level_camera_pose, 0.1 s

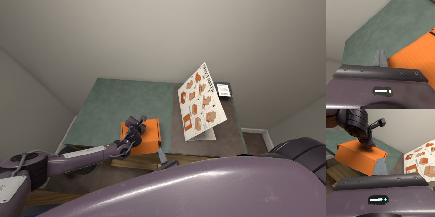R -13 639 175, -34 16 93, 83 -40 38, 0. L -161 687 395, -10 52 85, 75 60 -28, 0. Base. Head -16 56. Camera 781, 0 83 56, 100 0 0
R497660294466516593583460538000 L460672349490552585575560472000 B500500500 E500500

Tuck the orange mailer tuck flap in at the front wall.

L460673348489561578576556467000
